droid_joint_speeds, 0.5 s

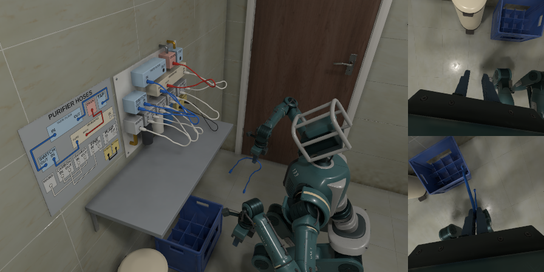R joints 117 48 -101 131 100 -88 94, 348 -169 727, 15 -8 -98, -22 -98 4, 5. L joints 128 104 -97 137 101 -107 27, 271 384 752, 20 -3 -98, -14 -99 0, 28. Torso joints 75. Base. Camera 101 1151 1763, 32 -77 -56, -92 -39 1

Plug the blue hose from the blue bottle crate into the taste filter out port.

[0.16, -0.25, 0.11, -0.17, 0.27, -0.13, 0.66, 1.00, 0.00, 0.00, 0.00, 0.00, 0.00, 0.00, 0.00, 0.75, 0.000, 0.000, 0.000, 0.000]
